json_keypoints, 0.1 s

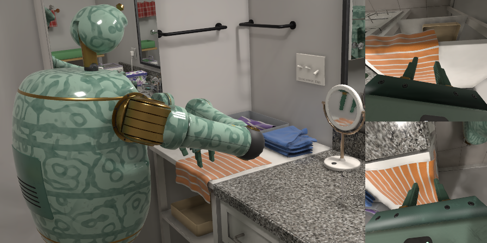R 475 17 925, 23 18 -96, -96 20 -20, 39. L 512 183 917, 33 -8 -94, 47 88 9, 41. Base. Camera -528 -1093 1508, 61 74 -28, 76 -65 -7
{"right": {"points": [447.3, -3.6, 1039.4, 503.6, 11.5, 930.3, 446.6, 23.3, 918.7]}, "left": {"points": [472.8, 192.5, 1029.3, 526.8, 209.7, 919.2, 498.2, 155.8, 913.8]}, "base": [0.0, 0.0, 0.000]}

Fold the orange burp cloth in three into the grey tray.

{"right": {"points": [453.3, -4.6, 1038.0, 507.9, 12.5, 928.4, 450.7, 24.0, 917.7]}, "left": {"points": [477.7, 190.7, 1028.8, 533.0, 206.4, 919.1, 497.2, 157.6, 911.1]}, "base": [0.2, -0.1, 0.000]}
